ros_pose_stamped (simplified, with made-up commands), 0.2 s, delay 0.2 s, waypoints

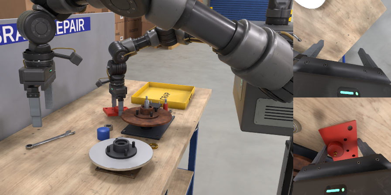R 638 -357 37, -1 0 -100, 58 -82 -1, 88. L 621 312 271, 0 0 -100, -27 96 0, 110. Base. Camera 234 946 544, 19 -93 -31, -98 -21 3
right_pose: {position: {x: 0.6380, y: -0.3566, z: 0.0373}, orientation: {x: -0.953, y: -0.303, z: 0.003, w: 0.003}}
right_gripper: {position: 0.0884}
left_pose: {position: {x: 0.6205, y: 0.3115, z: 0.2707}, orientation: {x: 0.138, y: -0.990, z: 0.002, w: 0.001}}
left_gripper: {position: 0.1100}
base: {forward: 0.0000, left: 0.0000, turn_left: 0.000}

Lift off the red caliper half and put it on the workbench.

right_pose: {position: {x: 0.6368, y: -0.3557, z: 0.0135}, orientation: {x: -0.953, y: -0.302, z: 0.001, w: 0.003}}
right_gripper: {position: 0.0985}
left_pose: {position: {x: 0.6198, y: 0.3123, z: 0.2704}, orientation: {x: 0.131, y: -0.991, z: 0.001, w: 0.001}}
base: {forward: -0.0002, left: 0.0000, turn_left: 0.000}
